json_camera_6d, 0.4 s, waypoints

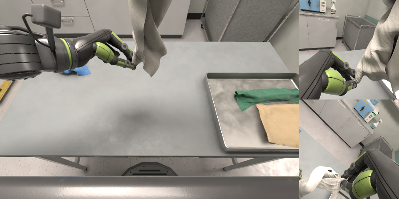R 31 -267 101, 7 52 85, -9 -85 53, 0, tips 18 32 123, 23 46 124, 5 43 123, -10 43 56, -22 42 51. L -46 -98 371, 77 34 54, -10 90 -43, 0, tips 15 -35 126, 27 -49 125, 6 -50 127, -10 -43 56, -22 -41 51. Base. Head 0 58. Camera 1326, 0 -53 -85
{"right": {"position": [0.031, -0.267, 0.101], "rotation": [-0.993, 0.117, 0.016, -0.092, -0.845, 0.527], "gripper": 0.000, "thumb": [0.018, 0.032, 0.123], "index": [0.023, 0.046, 0.124], "middle": [0.005, 0.043, 0.123], "ring": [-0.010, 0.043, 0.056], "little": [-0.022, 0.042, 0.051]}, "left": {"position": [-0.046, -0.098, 0.371], "rotation": [0.635, -0.280, -0.720, -0.096, 0.896, -0.433], "gripper": 0.000, "thumb": [0.015, -0.035, 0.126], "index": [0.027, -0.049, 0.125], "middle": [0.006, -0.050, 0.127], "ring": [-0.010, -0.043, 0.056], "little": [-0.022, -0.041, 0.051]}, "base": [0.000, 0.000, 0.000], "head": [0.000, 1.013]}

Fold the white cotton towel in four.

{"right": {"position": [0.031, -0.267, 0.100], "rotation": [-0.993, 0.117, 0.015, -0.092, -0.845, 0.527], "gripper": 0.000, "thumb": [0.018, 0.057, 0.113], "index": [0.019, 0.034, 0.119], "middle": [0.004, 0.034, 0.118], "ring": [-0.010, 0.043, 0.056], "little": [-0.021, 0.041, 0.051]}, "left": {"position": [-0.046, -0.098, 0.371], "rotation": [0.636, -0.280, -0.719, -0.096, 0.896, -0.433], "gripper": 0.009, "thumb": [0.016, -0.027, 0.125], "index": [0.025, -0.066, 0.126], "middle": [0.007, -0.069, 0.127], "ring": [-0.010, -0.039, 0.062], "little": [-0.021, -0.039, 0.058]}, "base": [0.000, 0.000, 0.000], "head": [0.000, 1.012]}
